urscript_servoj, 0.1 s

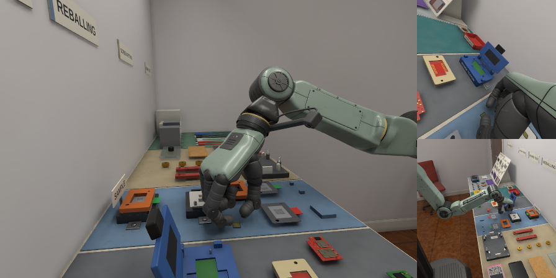R joints 13 16 97 22 -85 -30, 642 -38 12, -5 4 -100, 93 37 -3, 8, tips 22 37 129, 24 76 130, 8 52 89, -13 49 79. Torso joints 659. Base. Camera 764 299 234, -21 -96 -20, -98 22 -2
servoj([0.2342, 0.2839, 1.6967, 0.3803, -1.4847, -0.5255])
rq_move(238)
set_thumb([0.022, 0.037, 0.129])
set_index([0.024, 0.076, 0.130])
set_middle([0.008, 0.052, 0.089])
set_ring([-0.013, 0.049, 0.079])
set_torso([0.659])
set_base([0.000, 0.000, 0.0000])

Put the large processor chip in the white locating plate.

servoj([0.2609, 0.3267, 1.6393, 0.4681, -1.5436, -0.6818])
rq_move(237)
set_thumb([0.022, 0.036, 0.129])
set_index([0.023, 0.076, 0.131])
